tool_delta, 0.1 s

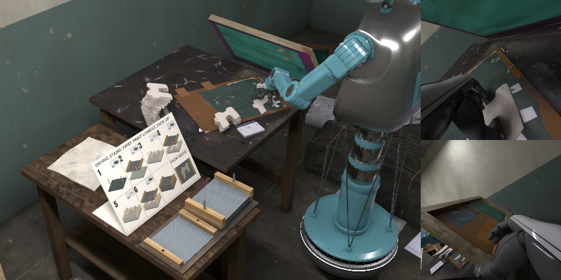R 618 1317 2307, -71 27 -65, -70 -14 70, 56, tips 15 11 124, 21 82 125, 4 84 125. L 261 1438 2208, 1 100 0, 61 -1 -79, 28, tips 16 -18 107, 16 -78 107, 6 -44 71. Base. Camera 1500, 0 60 80, 100 -1 0

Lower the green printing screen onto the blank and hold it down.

R499518520506517507476t501522497i500486498m500492499 L500500500500500500501t500501500i499499500m500500503 B500500500
